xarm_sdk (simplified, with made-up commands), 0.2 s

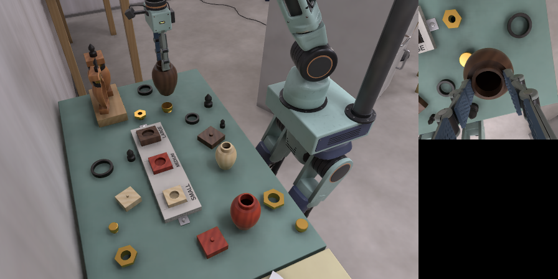R 392 -313 1082, 0 0 -100, -1 -100 0, 48. Base. Camera 633 652 1673, -28 -65 -70, -92 40 0
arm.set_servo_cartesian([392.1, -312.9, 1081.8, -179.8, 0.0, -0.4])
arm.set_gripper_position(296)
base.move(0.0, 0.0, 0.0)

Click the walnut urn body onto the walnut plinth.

arm.set_servo_cartesian([419.7, -271.5, 1088.8, -179.5, -0.1, -0.4])
arm.set_gripper_position(229)
